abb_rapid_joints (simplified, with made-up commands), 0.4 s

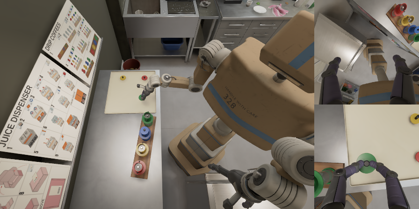R joints -6 1 44 105 -15 -75 108, 289 -549 141, 30 -31 -90, -71 -71 1, 11, tips 0 -14 146, 0 14 147. L joints 143 6 -121 85 -73 55 -108, 383 143 559, 0 0 -100, 0 -100 0, 126, tips 0 75 146, 0 -74 147. Torso joints 708. Base. Camera 567 -12 1134, -29 -36 -89, -79 62 0
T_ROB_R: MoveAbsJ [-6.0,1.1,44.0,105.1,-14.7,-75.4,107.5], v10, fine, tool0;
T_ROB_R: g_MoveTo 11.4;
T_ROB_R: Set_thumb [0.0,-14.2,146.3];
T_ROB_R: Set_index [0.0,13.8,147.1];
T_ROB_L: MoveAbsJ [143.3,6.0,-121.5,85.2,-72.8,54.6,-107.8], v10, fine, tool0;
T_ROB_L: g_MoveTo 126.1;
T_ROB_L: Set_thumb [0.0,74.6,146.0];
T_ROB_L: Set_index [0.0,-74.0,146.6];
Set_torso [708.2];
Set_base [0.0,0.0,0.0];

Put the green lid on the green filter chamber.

T_ROB_R: MoveAbsJ [-7.8,2.9,27.6,117.7,-10.4,-86.8,113.2], v300, fine, tool0;
T_ROB_R: g_MoveTo 0.0;
T_ROB_R: Set_thumb [0.0,-8.3,144.3];
T_ROB_R: Set_index [0.0,4.5,143.9];
T_ROB_L: MoveAbsJ [143.3,6.0,-121.4,85.2,-72.8,54.6,-107.7], v10, fine, tool0;
